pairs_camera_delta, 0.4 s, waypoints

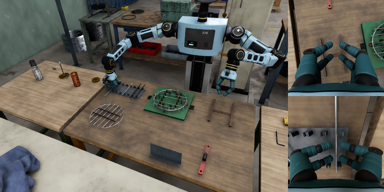R -236 -66 1502, 6 79 62, -90 -22 37, 14, tips 19 -15 109, 19 15 109, -19 15 109, -19 -15 109. L 449 -17 1131, -25 95 19, -82 -31 47, 14, tips 19 15 131, 19 -15 131, -19 -15 131, -19 15 131. Base. Camera 871, -6 -79 -61

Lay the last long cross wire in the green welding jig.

R: position x=+1 y=+13 z=+11 rotation rx=-0.1 ry=-0.1 rz=+0.1 grip=-1 thumb thumb_x=+0 thumb_y=+0 thumb_z=+0 index index_x=+0 index_y=+0 index_z=+0 middle middle_x=+0 middle_y=+0 middle_z=+0 ring ring_x=+0 ring_y=+0 ring_z=+0 | L: position x=+0 y=+0 z=+0 grip=-1 thumb thumb_x=+0 thumb_y=+0 thumb_z=+0 index index_x=+0 index_y=+0 index_z=+0 middle middle_x=+0 middle_y=+0 middle_z=+0 ring ring_x=+0 ring_y=-1 ring_z=+0 | base forward=+0 left=+0 turn_left=+0.0
